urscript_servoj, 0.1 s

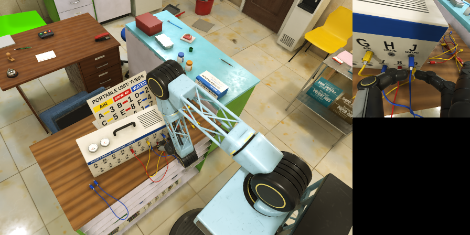R joints -2 79 -4 126 12 -76 94, 612 -85 107, 76 -23 -61, -22 -97 10, 14, tips 0 -20 158, 30 124 158, 0 17 160, -30 124 157. Torso joints 901. Base. Camera 147 449 1303, 36 -47 -80, -70 -71 9
servoj([-0.0265, 1.3862, -0.0658, 2.1948, 0.2138, -1.3217, 1.6339])
rq_move(232)
set_thumb([0.000, -0.020, 0.158])
set_index([0.030, 0.124, 0.158])
set_middle([0.000, 0.017, 0.160])
set_ring([-0.030, 0.124, 0.157])
set_torso([0.901])
set_base([0.000, 0.000, 0.0000])

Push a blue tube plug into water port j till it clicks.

servoj([-0.0269, 1.3865, -0.0662, 2.1928, 0.2146, -1.3204, 1.6335])
rq_move(236)
set_thumb([0.000, -0.019, 0.158])
set_index([0.030, 0.125, 0.157])
set_middle([0.000, 0.015, 0.160])
set_base([0.000, 0.000, -0.0001])
